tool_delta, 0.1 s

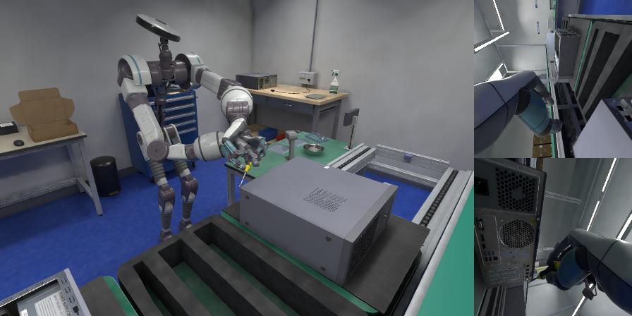R 57 453 996, -34 19 -92, 74 -55 -38, 14, tips 21 40 153, 34 73 154, 8 75 154. L 33 367 767, 55 51 -66, 69 16 70, 24, tips 21 -27 153, 22 -89 155, 9 -54 93. Base. Camera 1496, 0 41 91, 100 1 0

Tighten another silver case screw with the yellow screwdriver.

R492477500485503498486t501519494i498490496m500492497 L500500500500500500499t500500500i500500500m500500500 B500500500
